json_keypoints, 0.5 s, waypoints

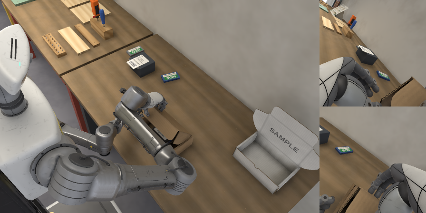R 554 41 169, 6 5 -100, 100 7 6, 48, tips 13 16 134, 25 80 135, 6 81 135, -11 78 131. L 522 101 111, 91 -27 -31, -28 -96 0, 19, tips 16 -32 135, 25 -68 136, 7 -68 135, -11 -68 131. Base. Camera 61 -603 1176, 41 49 -77, 79 -61 3
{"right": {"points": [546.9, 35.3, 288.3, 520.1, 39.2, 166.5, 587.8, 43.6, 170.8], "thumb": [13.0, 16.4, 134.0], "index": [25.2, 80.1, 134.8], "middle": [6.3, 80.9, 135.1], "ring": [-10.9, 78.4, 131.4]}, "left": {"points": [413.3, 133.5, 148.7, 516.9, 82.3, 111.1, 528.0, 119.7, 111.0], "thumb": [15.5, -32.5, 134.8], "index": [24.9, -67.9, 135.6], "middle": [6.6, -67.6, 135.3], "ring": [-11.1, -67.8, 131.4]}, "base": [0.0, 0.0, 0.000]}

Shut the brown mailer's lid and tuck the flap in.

{"right": {"points": [538.8, 35.5, 278.1, 524.9, 40.0, 156.1, 577.1, 43.0, 161.6], "thumb": [13.7, 24.1, 133.1], "index": [24.9, 76.5, 134.6], "middle": [6.2, 79.1, 135.0], "ring": [-10.9, 77.5, 131.3]}, "left": {"points": [354.3, 225.8, 179.8, 458.2, 175.1, 142.5, 469.0, 211.4, 142.4], "thumb": [15.7, -33.7, 134.7], "index": [24.8, -67.8, 135.6], "middle": [6.6, -67.7, 135.3], "ring": [-11.0, -67.8, 130.7]}}
